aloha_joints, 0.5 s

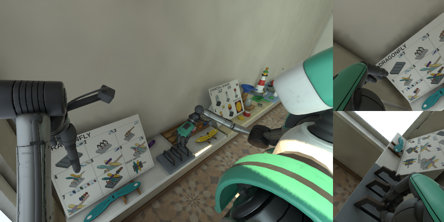R joints 36 23 -29 83 73 -85 -65, 482 -88 878, -1 8 -100, -3 100 8, 2, tips 15 37 124, 24 54 126, 6 53 125, -10 43 56, -22 42 51. L joints 24 71 21 113 74 -101 15, 410 427 1204, 0 0 -100, -100 0 0, 96, tips 15 12 123, 21 -106 124, 4 -106 125, -13 -107 122, -28 -104 102. Torso joints 312. Base. Camera 54 424 1498, 65 -56 -51, -63 -77 4
[0.426, 1.231, 0.373, 1.974, 1.300, -1.766, 0.268, 1.00, 0.015, 0.012, 0.123, 0.021, -0.106, 0.124, 0.004, -0.106, 0.125, -0.013, -0.107, 0.122, -0.028, -0.104, 0.102, 0.631, 0.409, -0.509, 1.448, 1.274, -1.485, -1.134, 0.02, 0.015, 0.037, 0.124, 0.024, 0.054, 0.126, 0.006, 0.053, 0.125, -0.010, 0.043, 0.056, -0.022, 0.042, 0.051, 0.312, 0.000, 0.000, 0.000]

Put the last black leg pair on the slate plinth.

[0.426, 1.231, 0.373, 1.975, 1.299, -1.767, 0.268, 1.00, 0.015, 0.012, 0.123, 0.021, -0.106, 0.124, 0.004, -0.106, 0.125, -0.013, -0.107, 0.122, -0.028, -0.104, 0.102, 0.614, 0.412, -0.506, 1.450, 1.274, -1.467, -1.153, 0.00, 0.016, 0.049, 0.120, 0.022, 0.049, 0.124, 0.005, 0.045, 0.121, -0.010, 0.043, 0.056, -0.022, 0.042, 0.051, 0.312, 0.000, 0.000, 0.000]
